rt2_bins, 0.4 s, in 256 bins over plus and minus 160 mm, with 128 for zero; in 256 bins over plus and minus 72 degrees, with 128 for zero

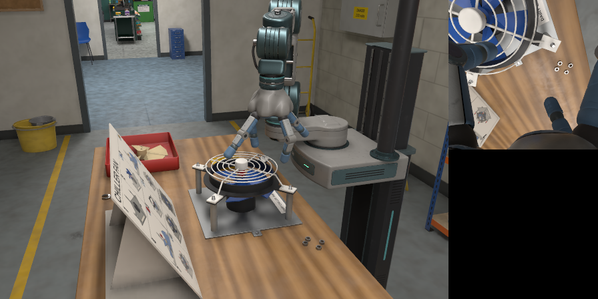R 385 289 216, 0 -1 -100, -33 94 -1, 94, tips 0 -55 158, 124 0 138, 0 58 158, -124 0 138. Base. Camera 723 1159 597, -23 -90 -38, -97 25 -1

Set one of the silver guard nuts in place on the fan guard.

0 106 175 110 128 128 146 163 128 141 108 128 128 128 128 117 115 128 128 128 128 128 128
